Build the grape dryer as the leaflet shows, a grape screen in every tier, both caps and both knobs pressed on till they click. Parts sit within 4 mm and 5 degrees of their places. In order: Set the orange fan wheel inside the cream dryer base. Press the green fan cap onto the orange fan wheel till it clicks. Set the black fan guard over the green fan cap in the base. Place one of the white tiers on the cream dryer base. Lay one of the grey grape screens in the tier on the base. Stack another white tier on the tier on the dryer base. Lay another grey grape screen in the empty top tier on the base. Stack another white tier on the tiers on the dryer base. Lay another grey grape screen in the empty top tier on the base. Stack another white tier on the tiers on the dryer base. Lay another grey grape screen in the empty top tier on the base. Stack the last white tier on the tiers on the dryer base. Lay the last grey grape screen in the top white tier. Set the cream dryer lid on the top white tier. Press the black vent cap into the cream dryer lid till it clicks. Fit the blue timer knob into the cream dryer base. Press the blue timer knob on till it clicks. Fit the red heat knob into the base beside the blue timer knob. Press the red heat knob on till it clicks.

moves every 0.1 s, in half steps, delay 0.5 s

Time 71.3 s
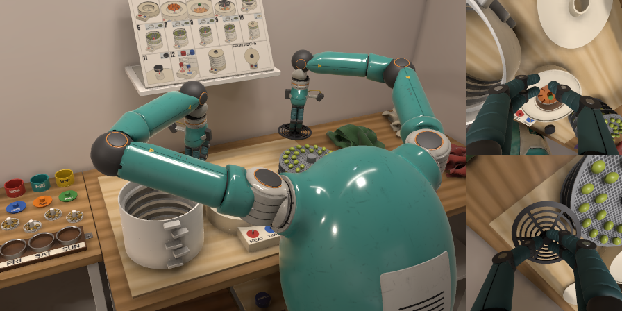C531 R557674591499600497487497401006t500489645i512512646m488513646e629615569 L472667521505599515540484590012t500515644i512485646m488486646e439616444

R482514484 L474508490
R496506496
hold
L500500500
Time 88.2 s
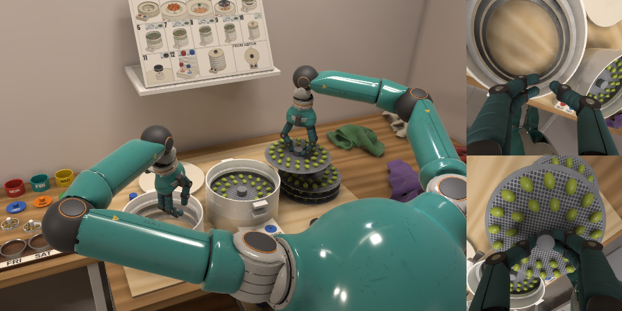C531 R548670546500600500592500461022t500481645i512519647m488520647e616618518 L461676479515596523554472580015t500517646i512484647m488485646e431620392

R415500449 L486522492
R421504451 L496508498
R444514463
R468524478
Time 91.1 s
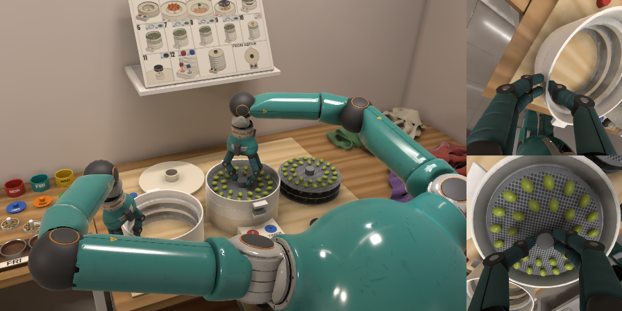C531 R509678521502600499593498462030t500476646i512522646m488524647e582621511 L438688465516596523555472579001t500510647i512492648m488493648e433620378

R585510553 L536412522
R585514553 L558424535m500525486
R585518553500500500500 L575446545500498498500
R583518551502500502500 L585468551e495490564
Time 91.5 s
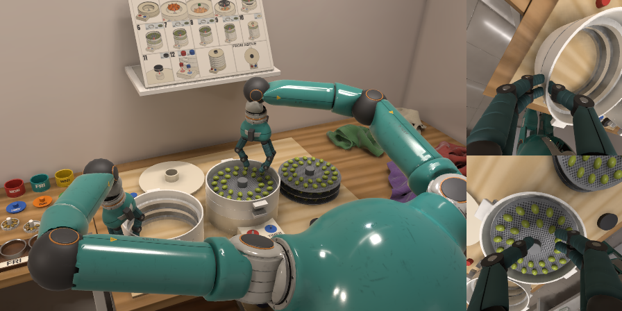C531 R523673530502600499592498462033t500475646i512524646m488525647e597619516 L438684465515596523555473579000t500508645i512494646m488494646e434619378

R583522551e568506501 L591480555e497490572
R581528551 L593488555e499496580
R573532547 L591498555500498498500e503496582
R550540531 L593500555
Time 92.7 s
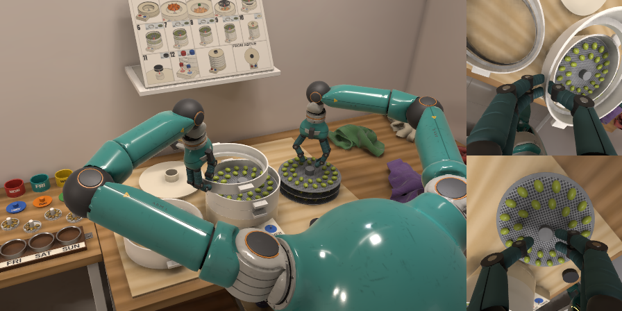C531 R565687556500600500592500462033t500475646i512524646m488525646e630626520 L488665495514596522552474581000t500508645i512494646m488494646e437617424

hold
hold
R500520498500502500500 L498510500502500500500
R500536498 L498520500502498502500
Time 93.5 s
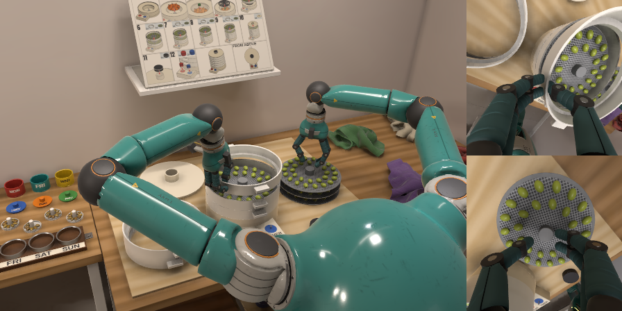C531 R565688556500600500592500461033t500475646i512524646m488525646e630627520 L494671498515596523552473581000t500508645i512494646m488494646e438619428

Rt500505500i500495500m500496500 Lt500502500i500498500m500498500
Rt500502500i500495500m500496500 Lt500502500i500497500m500497500
Ri500499500m500500501 Lt500503499i500496500m500496500
Rt500505498i500498499m500499499 L500498500t500506499i500493500m500493500
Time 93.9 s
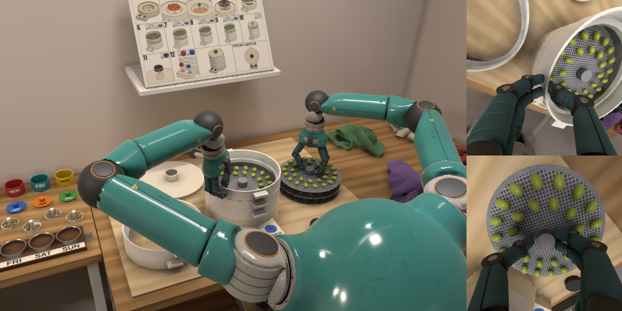C531 R565695556500600500592500461028t500478646i512522646m488523646e630630520 L493675498514596523551473581000t500509645i512493646m488494646e437620428

Rt500508497i500495498m500496498 L500476500t500505500e502486496
R500496500t500510497i500493498m500494498 L494454498e504474490
R500474500t500509497i500493498 L468462480
R496448498500500502500 L438482461500502500500
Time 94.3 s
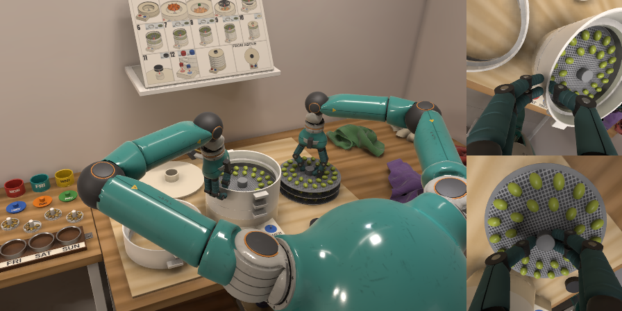C531 R565695556500600500592500461024t500479646i512520647m488521647e630630520 L493675498514596524551473581004t500512645i512490646m488491646e437621428

R488422494 L419506451
R478404492 L415518449500502500500
R464404486 L417526451500504500500
R454414481 L417528453
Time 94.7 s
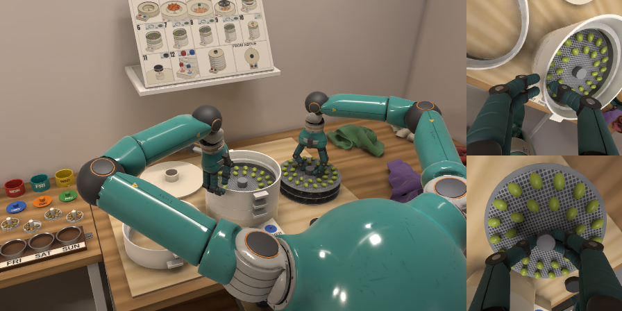C531 R565693556500600500592500461022t500481645i512520647m488521646e630629520 L491668497514596524551473581014t500517645i512485646m488485646e437617424

R438426473e442462493 L415528451500502500500
R428442465e434464491 L415528451500502500500
R419460455 L415530451500502500500
R415476449 L417530453500502500500
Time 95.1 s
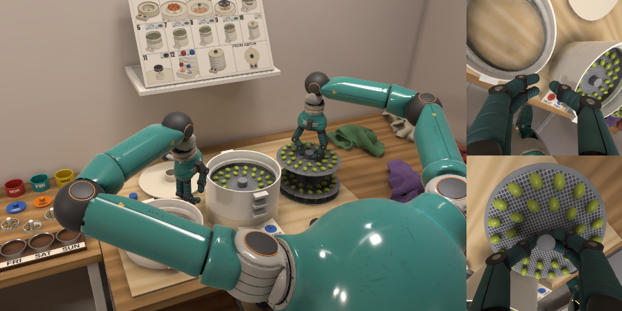C531 R561676555500600500592501461022t500481645i512520647m488521646e628623519 L475671487514596524553472580015t500517645i512485646m488485646e433619410

R415486447 L419530453500504500500
R415494443 L423534457
R417500441 L448538469
R419502441 L474538484
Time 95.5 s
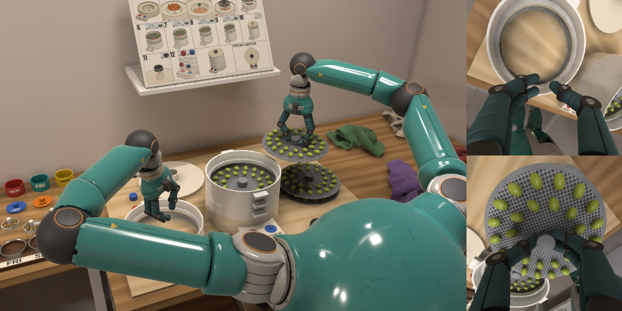C531 R545661547500600500592500461022t500481645i512520647m488521646e613614517 L454678475515596524554472579015t500517645i512485646m488485646e431620388

R419504439 L490524494
R423506441
R443516457 L500500500
R468522474
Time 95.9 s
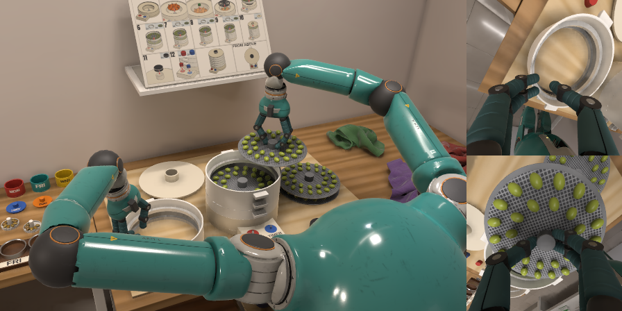C531 R526659534500600500592500461022t500481645i512520647m488521646e597613514 L439685466516596523555471578015t500517645i512484646m488485646e433620379

R488518490
hold
hold
R500498500
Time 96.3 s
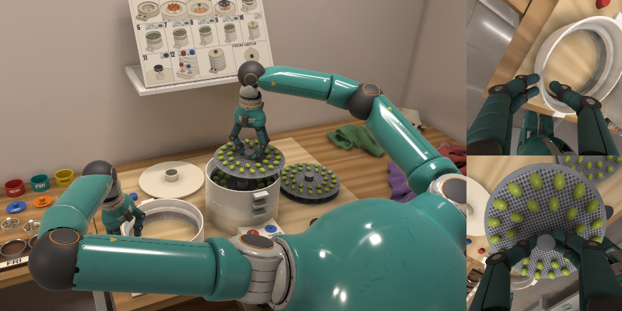C531 R510661522500600500592500461022t500481645i512520647m488521646e583614509 L437688465516596523555472578015t500517645i512484646m488485646e433620378

hold
hold
hold
R500512500500500498500 L502510500498502500500
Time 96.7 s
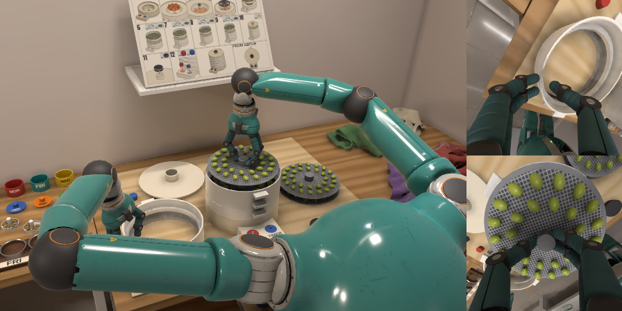C531 R509664521500600500592500461022t500481645i512520647m488521646e582615509 L437688465516596523555472578015t500517645i512484646m488485646e433620378

R500524502500498496500 L502522498
R500534502 L500528498
R500536500 L500526500
R500532500 L500522500
R498528500t500506498i500494498m500495499 L500518500t500496500i500504500m500503500
R498518498t500502499i500498499m500498499 L500510500i500505500m500504500
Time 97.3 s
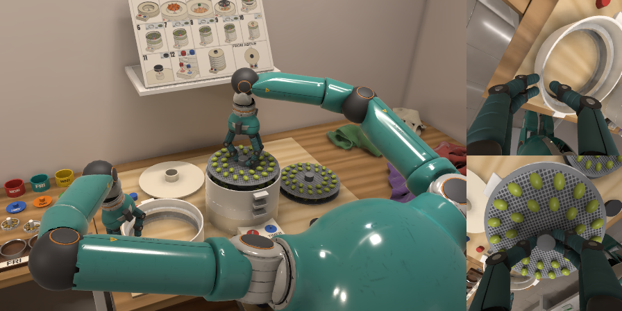C531 R509665521501600500592499461022t500481645i512520647m488521646e581616509 L437690465516596522556472578015t500517645i512484646m488485646e433621379

Rt500499500i500501500m500501500 L500506500t500496500
R500500500t500498500i500502500m500502500 Lt500496500i500505500m500504500
R500496500t500497500i500503500m500504500 Lt500496500i500505500m500504500
R502474500t500497500i500504500m500504500 Lt500496500i500505500m500504500
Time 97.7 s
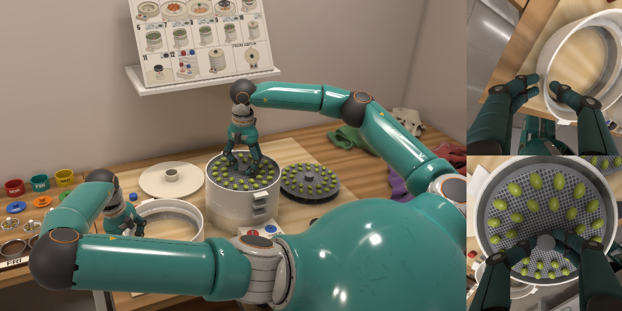C531 R508673521502600500592498462022t500481645i512520647m488521646e581620510 L437695465516596522556472578015t500517645i512485646m488485646e432622380

R508450504t500496500i500503500m500502500 Lt500501500i500505500m500504500
R538450526i500501500m500499500 Lt500499500i500501500m500499500
R573468547m500499500 L500494500t500486493i500510495m500509496
R589486557 L502470502t500472484i500519489m500519490
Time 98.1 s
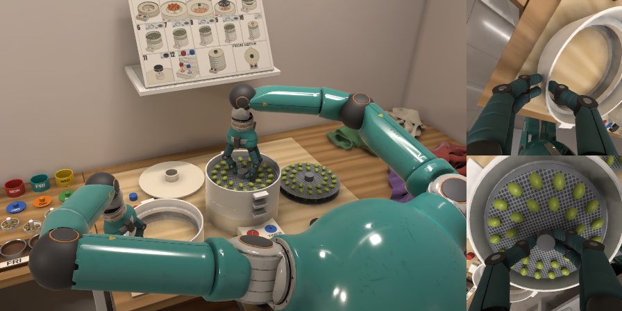C531 R508675521502600500592498462026t500479645i512522647m488522646e581620510 L437696465516596522556472578004t500512645i512490647m488489646e432622380

R593496559e584494525 L502440502t500466476i500527483m500526485
R591508557e582500521 L500414500500502500500i500526484
R589518555500502502500e582508519 L500398502500504500500
R585534553 L508394508500504500500i500525485
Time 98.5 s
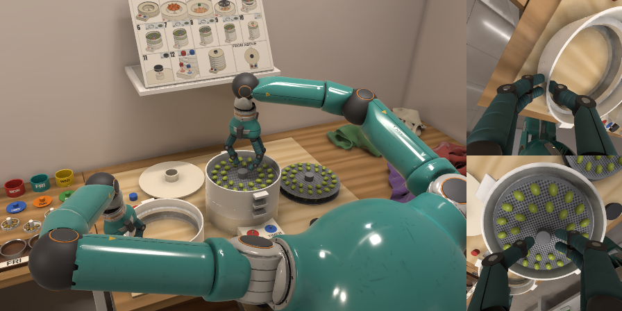C531 R514666525502600500592499462033t500475646i512525647m488524646e589615512 L437696465516596522556472578001t500511646i512493647m488492646e432622380

R583542553 L520396518500504500500
R581554549 L542414534500504498500
R577558545 L565436547500504498500e493492558
R575566545 L579458555500506500500e495490568
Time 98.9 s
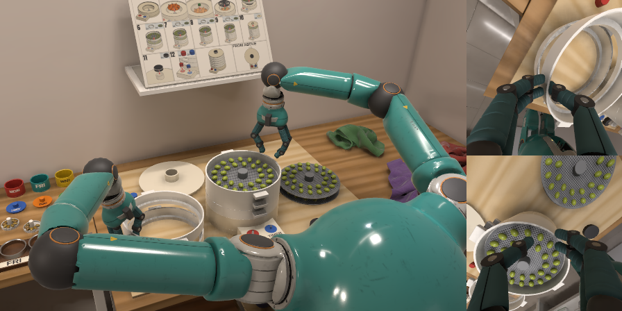C531 R532665536501600500592499462033t500475646i512525647m488524646e603615516 L437684465516596522557473578000t500508645i512495646m488494645e433620378

R564570539 L587478559e497492572
R544566525 L591492561500504498500e499498578
R520550514 L591494561502504498500e505496582
R508532504500500500500 L593498561502504498500e511494586
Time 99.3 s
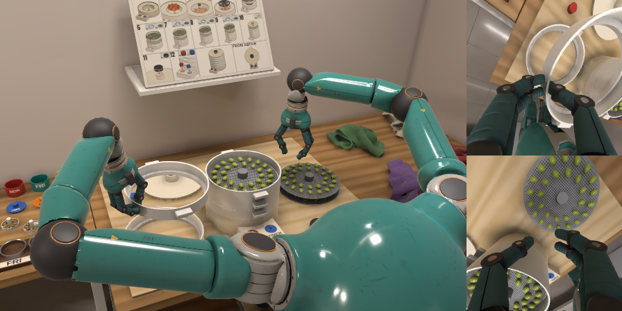C531 R550674547500600500592500461033t500475646i512525647m488524646e619620519 L442663469517596521559473576000t500508644i512494646m488494645e433619383

L591498561502504498500e517492584
R500500500 L591500559502504498500
L585506555500504500500
L558518539
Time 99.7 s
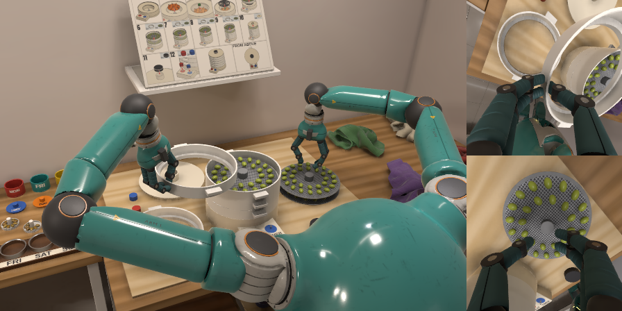C531 R564690556500600500592500461033t500475646i512525647m488524646e630628520 L464657484517596520562473574000t500508644i512495646m488494645e433617405

L530532520502502498500
L510524506
L500508500
hold
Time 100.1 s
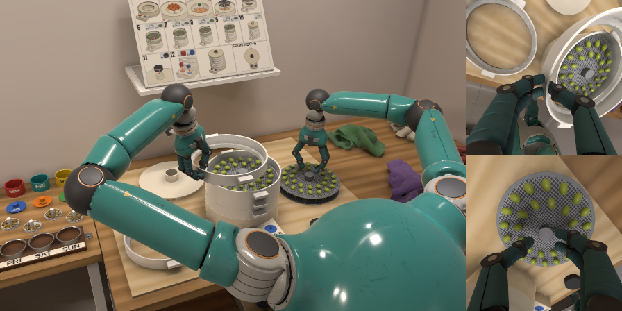C531 R565693556500600500592500461033t500475646i512525647m488524646e630629520 L481657495518596520564473572000t500508644i512494646m488494645e436616420

hold
hold
hold
R500518500 L498510498502498496500
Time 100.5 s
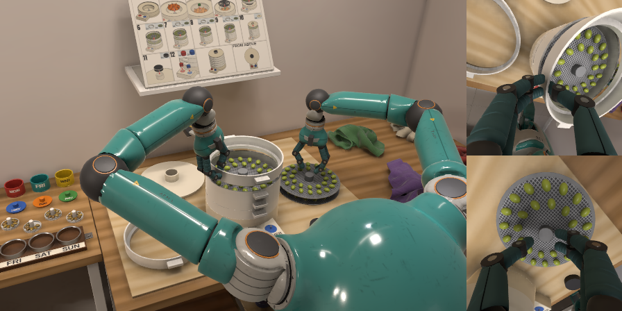C531 R565693556500600500592500461033t500475646i512525647m488524646e630629520 L490662501519596519565473571000t500508644i512495646m488494645e439617429

R500534500 L498520498502496494500
R500536498 L498524500
R500526500t500504500i500495500m500496500 L500520500t500474484i500519490m500519490
R500518500t500505500 L502514500t500491496i500507497m500507497
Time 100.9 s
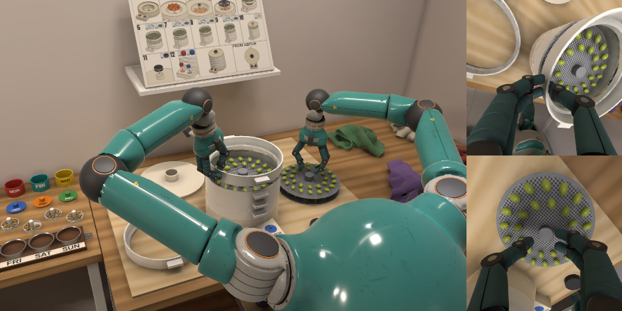C531 R565693556500600500592500461033t500475646i512525647m488524646e630629520 L490662501519596520565473571000t500508644i512494646m488494645e439617428

R500508500t500505500i500495500m500496500 Lt500501500i500499500m500499500
Rt500505500i500495500m500496500 L500502500t500502500i500498500m500498500
Rt500501500i500498500m500501500 Lt500502500i500497500m500497500
Rt500503499i500497499m500498500 Lt500503499i500496500m500496500
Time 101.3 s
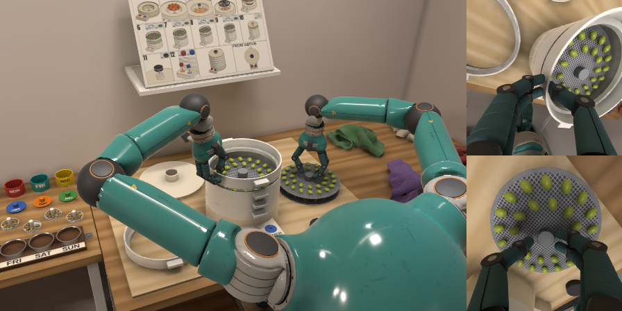C531 R565699556500600500592500461033t500475646i512524647m488524646e630632520 L490666501520596521563471572000t500508644i512494646m488494645e437619427

Rt500507497i500495498m500496498 L500496500t500505500i500493501m500494501
Rt500509497i500493498m500493498 L500472500
R500496500t500507497i500495498m500495498 L494452496m500496501
R500472498t500507498i500494498m500495499 L466466474500498500500i500498500
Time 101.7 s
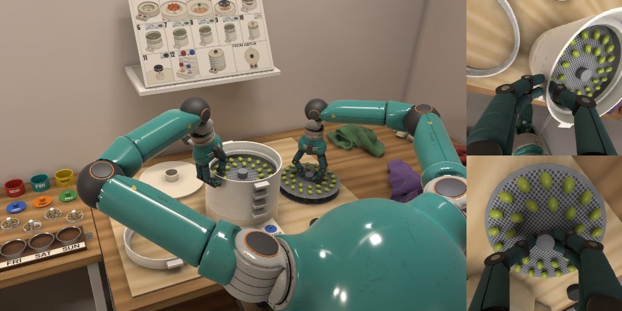C531 R565701556500600500592500461024t500479646i512520647m488521647e630632521 L490667501521596521563471572002t500511645i512493646m488492645e437620427

R498446498 L433494453500496502500e475496428
R494418496t500508498i500493498m500494499 L419520441500494502500i500499500e475502410
R490400494t500508497m500493498 L417536441500494500500
R488400490 L421550445498496500500
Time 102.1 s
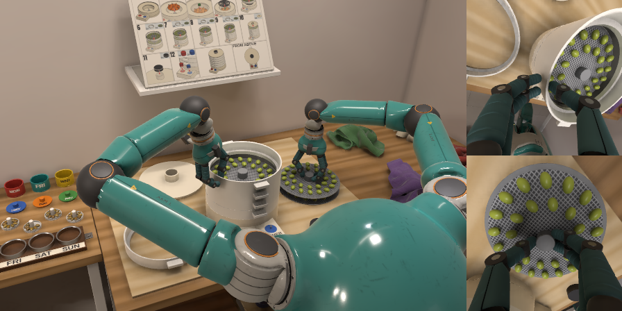C531 R565701556500600500592500461022t500480645i512519647m488520646e630632521 L490663501521596521563470572012t500516645i512486647m488486646e438618427

R482396488 L425550449500496502500
R476400482 L425554449500494502500
R468406476e468454488 L425554449
R452418469e454456489 L425556449500496502500
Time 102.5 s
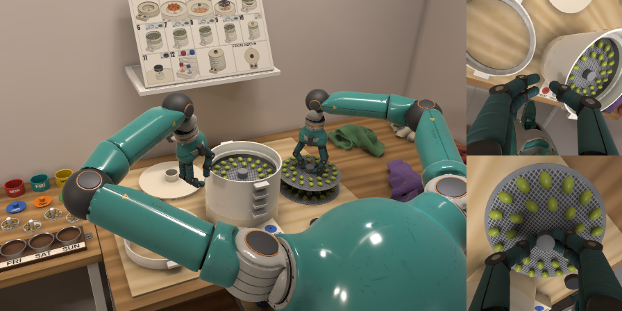C531 R564687555500600500592500461022t500480645i512519647m488520647e630625519 L475664491519596522561471574014t500517645i512485647m488485646e432619409

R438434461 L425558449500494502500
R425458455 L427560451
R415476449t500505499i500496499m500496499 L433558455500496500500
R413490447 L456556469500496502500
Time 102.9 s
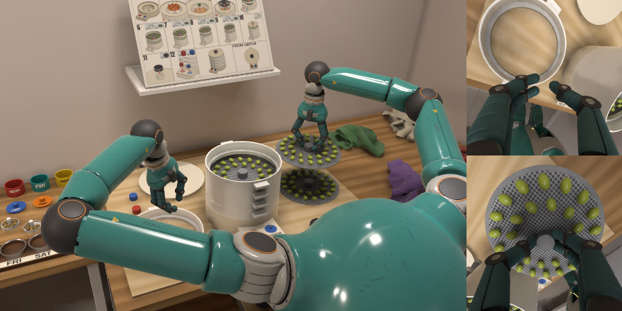C531 R560665552500600500592500461021t500481645i512518646m488520646e624616517 L459675479518596522558471576014t500517645i512485647m488485646e431621392

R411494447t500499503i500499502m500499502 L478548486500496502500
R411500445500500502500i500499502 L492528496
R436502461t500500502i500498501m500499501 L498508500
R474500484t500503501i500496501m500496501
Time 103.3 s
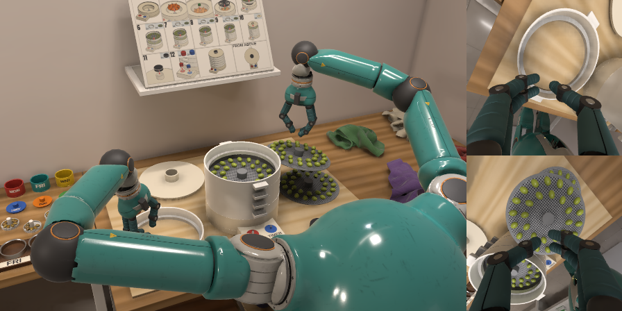C531 R545652543500600500592500461009t500488643i512513645m488514645e610610515 L442688468517596523556471578014t500517645i512485647m488485647e433621380

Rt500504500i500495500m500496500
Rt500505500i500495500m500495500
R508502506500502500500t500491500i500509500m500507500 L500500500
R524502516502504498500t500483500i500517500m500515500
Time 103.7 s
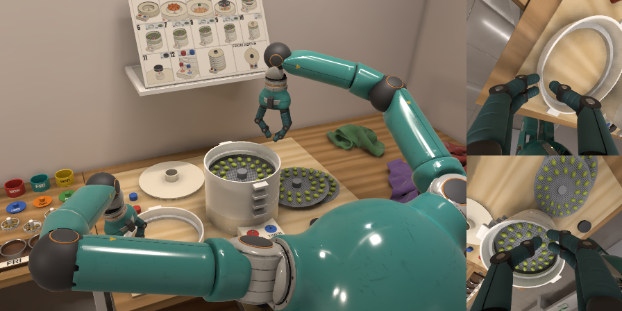C531 R526651531500600500592500461008t500488645i512512647m488513646e595609512 L437696465516596523554472579014t500517645i512485647m488485647e433622379

R544516529502508498500
R560540539502512498500i500510500
R566564541504514496500
R560576537504514496500
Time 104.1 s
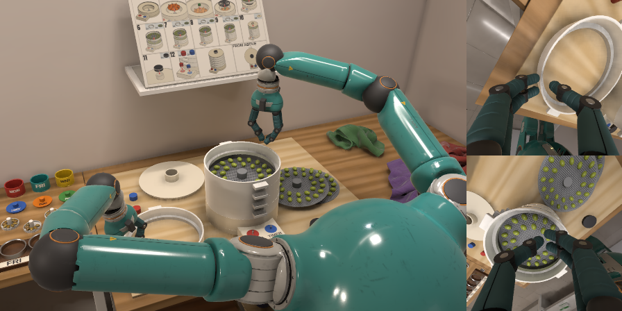C531 R524651531500600500592500461000t500492645i512507647m488509646e596609512 L438696465515596523554472579014t500517645i512485647m488485647e433622379

R552580533502514496500
R550582529502514496500
R546588527504512496500
R542590526504512496500
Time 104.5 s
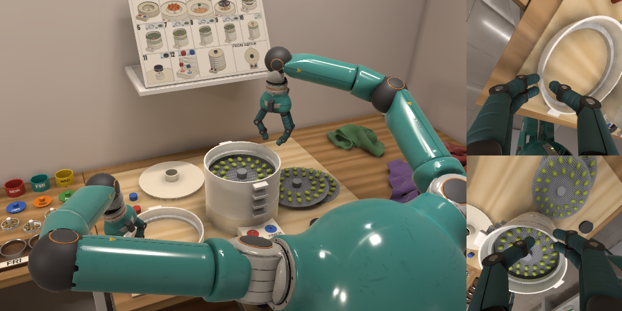C531 R533656536501600501590500456030t500476645i512523647m488523647e603611515 L438696465516596523554472579014t500517645i512485647m488485647e433622379

R532584520502512496500
R518568510502508498500
R506544502502506498500
R502520500
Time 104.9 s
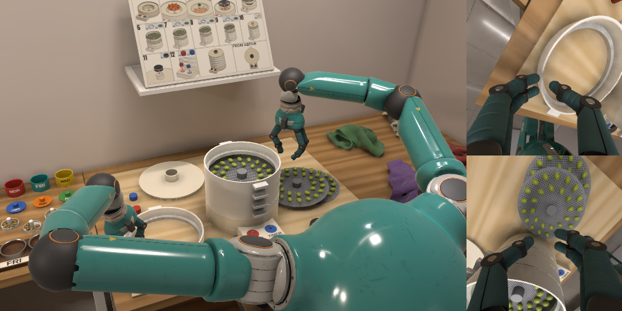C531 R546673544505600503584498446033t500475645i512524647m488524647e614619519 L437696465516596523554472579014t500517645i512485647m488485647e433622379

R500504500500500500500
hold
hold
hold
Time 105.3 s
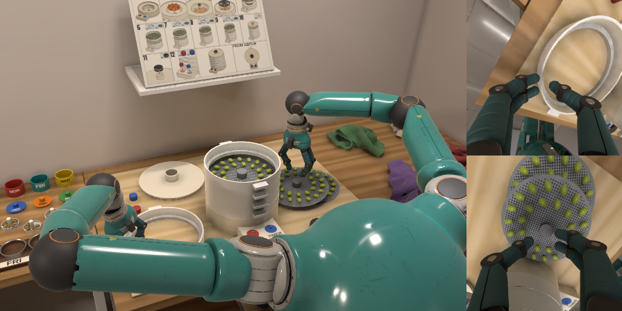C531 R553691548507600505580497440033t500475645i512524647m488524647e619627521 L438696465516596523554472579014t500517645i512485647m488485647e433622379

R500518502 L502500500
R502534502e498510502 L502500502
R504538502 L502500502498500500500
R502528502t500504500i500495500m500496500
R502518500t500505500i500494500m500495500
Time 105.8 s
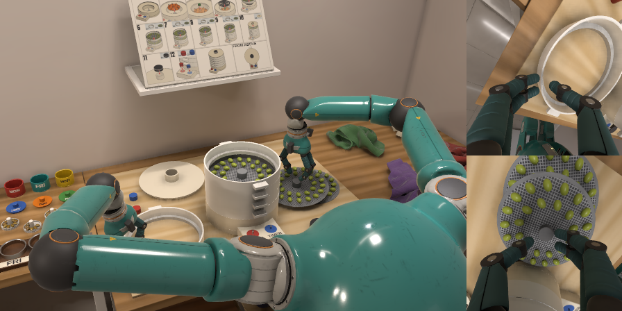C531 R553694548508600505579497439033t500475645i512524647m488524647e619628521 L438696465516596523554472579014t500517645i512485647m488485647e433622379

Rt500505500i500494500m500495500
R500502500t500505500i500494500m500501500
Rt500501499i500498499m500499499
Rt500504498i500496498m500496498
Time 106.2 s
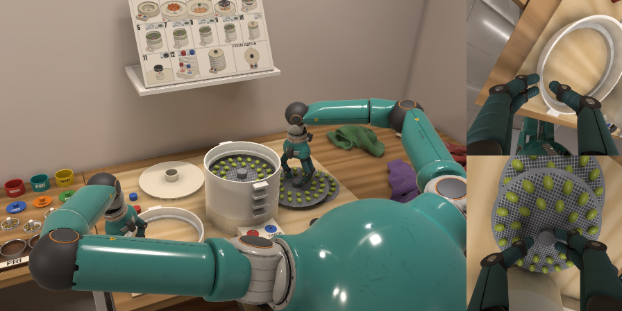C531 R553699548508600505579497439033t500475645i512524647m488524647e619630521 L438696465516596523554472579014t500517645i512485647m488485647e433622380

Rt500507497i500494497m500493498
Rt500506498i500495498m500495499
R502498500
R510488506
R518476512
R520468512
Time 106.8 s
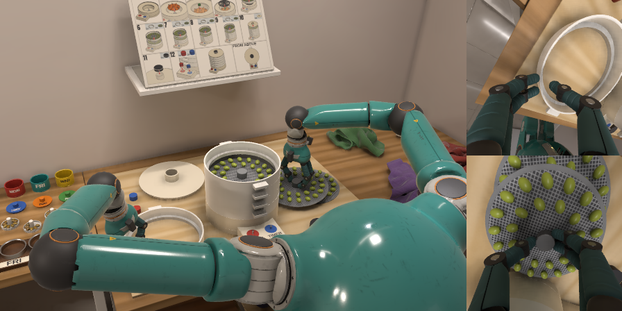C531 R554702548508600505579497439023t500479645i512519647m488520646e619631521 L438696465516596523554473579014t500517645i512485647m488485647e432622380

R516464510t500506498m500495499
R510452506t500507498i500494499
R510438506498500500500i500494498m500494498
R516418508t500508498
R522402512498500502500
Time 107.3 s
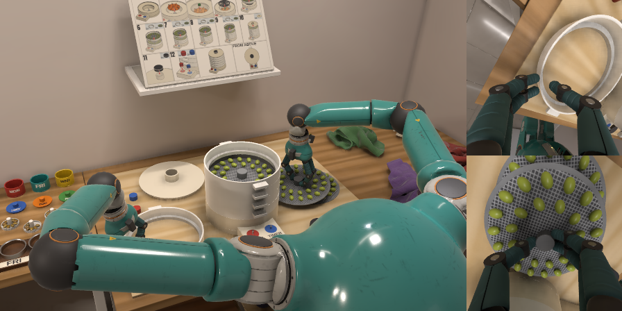C531 R556698550508600505579497439023t500480645i512519646m488520646e622629521 L438696465516596523554473579014t500517645i512485647m488485647e432622380

R522396512i500494498
R514396508498500502500
R498396500498500502500
R480400488498500502500e470454486
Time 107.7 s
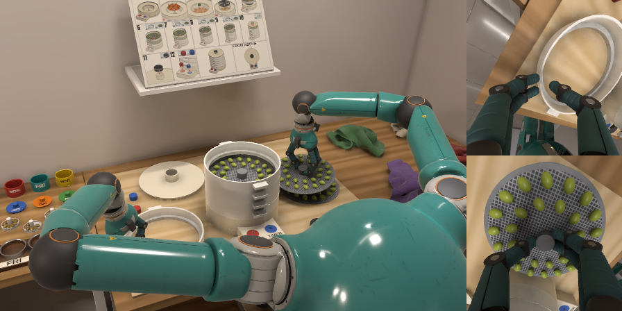C531 R559689551508600505579497439023t500480645i512519647m488520646e623625520 L438696465516596523554473579014t500517645i512485647m488485647e432622380

R452420471498500502500e454460487
R428442459e442470487
R415468451500500502500e436480489
R411486447498500502500e436490489
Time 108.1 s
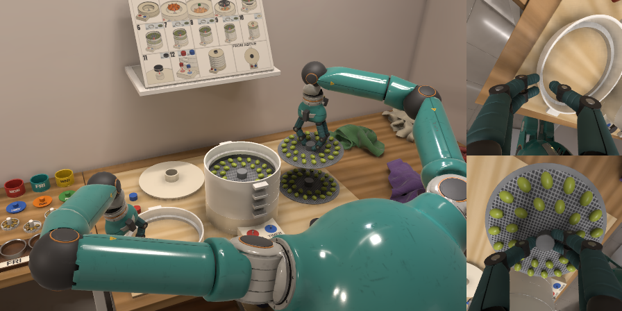C531 R563664554506600503579497439022t500480645i512518646m488520646e624614517 L438696465515596523554473579014t500517645i512485647m488485647e432622380

R409494445498500504500e434492487
R407504445
R407506445498500502500
R407514445498500504500
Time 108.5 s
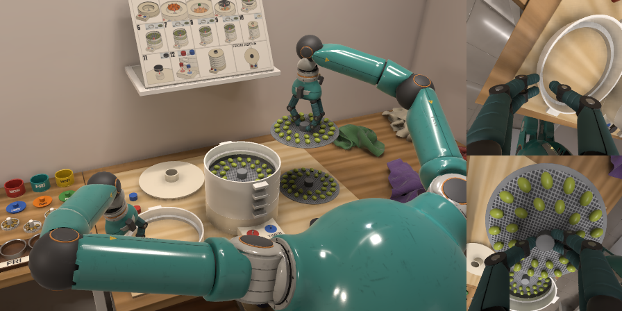C531 R551648547504600502579498439022t500480645i512518646m488520646e612607514 L438696465516596522554473579014t500517645i512485647m488485647e432622380

R409518445
R417520449
R440526463498500502500
R464530476
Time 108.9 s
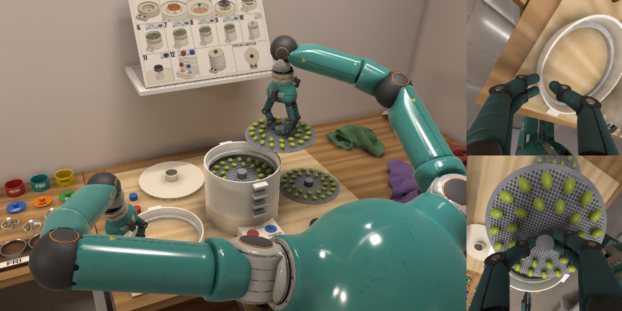C531 R530647535503600501579499439022t500480645i512518646m488520646e596607511 L438696465515596523554473579014t500517645i512485647m488485647e432622380

R484520490500500502500
R496506498
hold
hold
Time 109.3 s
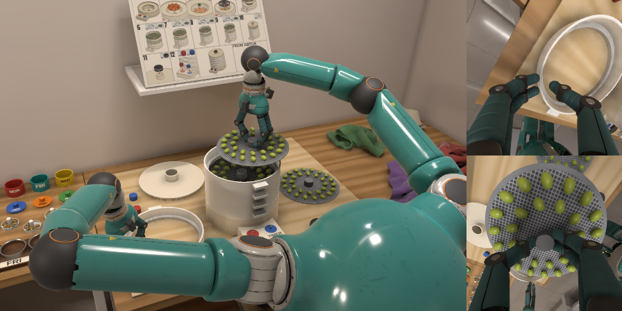C531 R511652523501600500579499439022t500480645i512518646m488520646e581609506 L438696465515596522554473579014t500517645i512485647m488485647e432622380

hold
R500512500500500502500 L500510500
R502524500500498504500 L500522500500502500500
R502532502 L500528498
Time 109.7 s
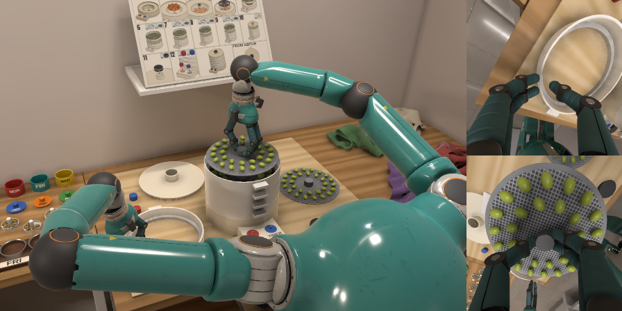C531 R508655521500600500579500439022t500480645i512518646m488520646e580610506 L438696465515596523554473579014t500517645i512485647m488485647e432622380

R502534502 L500526500
R502534500 L500522500
R502528500t500506498i500496499m500496499 L500516500t500496500i500504500m500504500
R500516500t500502500i500498500m500499500 L500510498i500505500m500505500
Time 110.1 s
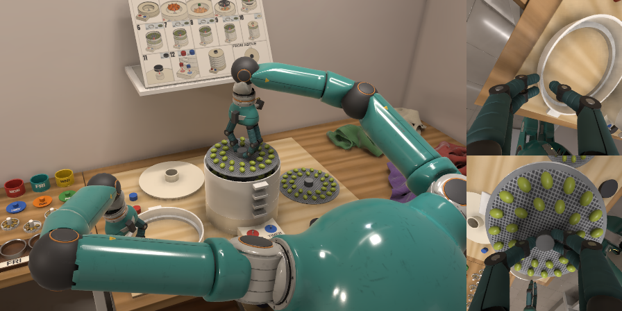C531 R508658521499600500580501439022t500480645i512518646m488520646e582612507 L438699465516596522555473579014t500517645i512485647m488485647e432622380

R500508500t500499500i500501500m500501500 Lt500496500i500505500m500505500
Rt500498500i500502500m500502500 L500502500t500496500i500505500m500505500
R500498500t500497500i500503500m500503500 Lt500496500i500505500m500505500
R500474500t500497500i500503500m500503500 Lt500496500i500505500m500505500
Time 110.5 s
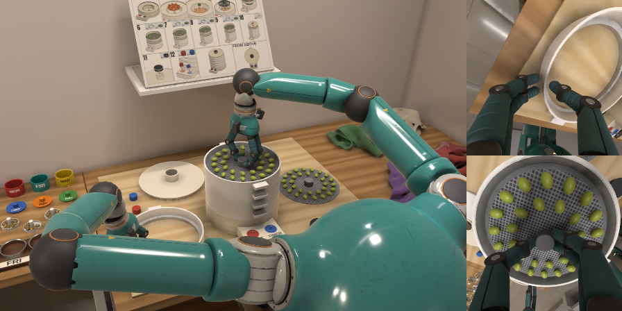C531 R509665521498600500580501440022t500480645i512518646m488520646e583614509 L438703465516596522555473579014t500516645i512485647m488485647e432623381

R508450504i500503500 Lt500495498i500505498m500504498
R536452524500496500500i500503500 Lt500481490i500515493m500514493
R567466547500492500500t500499500 L500496500t500470480i500524486m500523487
R583484561500492500500 L500472500t500467477i500526484m500525485
